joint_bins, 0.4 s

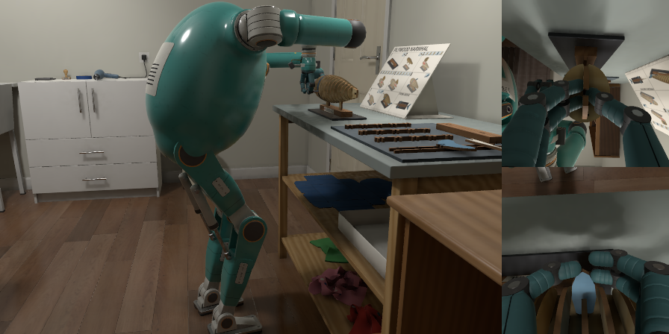R joints 109 25 -71 96 86 -92 18, 417 89 877, 2 3 -100, 24 97 3, 8, tips 0 -13 130, 12 12 130, -12 13 131. L joints 70 64 -42 79 -44 80 5, 519 166 905, -21 -86 -46, 97 -24 1, 0, tips 0 9 145, 12 -8 146, -12 -8 146. Torso joints 408. Base. Camera -480 -1473 1017, 37 90 -24, 92 -38 -1

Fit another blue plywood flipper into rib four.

128 127 128 132 128 127 134 11 128 129 127 128 128 128 128 127 128 128 128 128 128 128 128 128 0 128 128 128 128 128 128 128 128 128 128 128 128 128
